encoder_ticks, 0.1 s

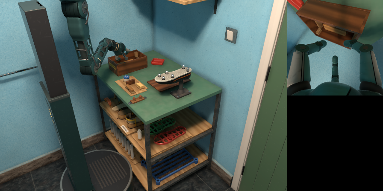R joints -45 -1 108 -37 -55 -84, 439 311 175, 40 62 -67, -88 48 -8, 54, tips 0 -35 152, 31 18 153, -30 17 152. Torso joints 811. Base. Camera -256 -1260 913, 40 73 -55, 86 -51 -5
1541,2032,3277,1632,1423,1095,54,0,-35,152,31,18,153,-30,17,152,811,0,0,2048

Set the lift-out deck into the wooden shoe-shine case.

1535,1983,3294,1568,1314,1269,54,0,-35,152,30,17,153,-30,17,152,811,0,0,2048
